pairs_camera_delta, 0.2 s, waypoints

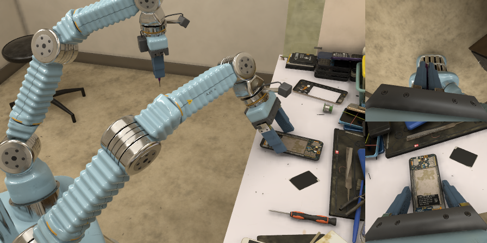R 259 41 1007, 58 76 29, -41 59 -70, 74. L -67 -141 1119, 6 78 62, 27 58 -77, 7. Camera 695, -6 -78 -62

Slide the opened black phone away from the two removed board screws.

R: position x=+14 y=+5 z=-5 rotation rx=-0.1 ry=+0.2 rz=-0.2 grip=-10 | L: position x=+0 y=+0 z=+0 grip=-7
